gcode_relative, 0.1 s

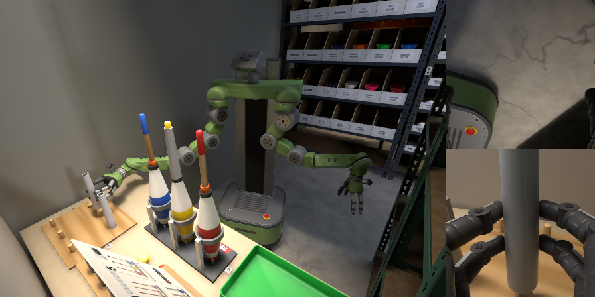R 716 -571 734, 100 0 0, 0 -100 0, 24, tips 18 -19 146, 18 21 146, -18 22 146, -18 -20 146. L 187 560 514, 0 0 -100, 94 33 0, 126, tips 18 74 147, 18 -74 147, -18 -74 147, -18 74 147. Base. Camera 1274 258 1341, -84 -31 -45, -32 95 -5

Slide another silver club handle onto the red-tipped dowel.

T1 G91 G1 X2.2 Y6.2 Z22.0 A0.0 B0.0 C0.0 S9.1
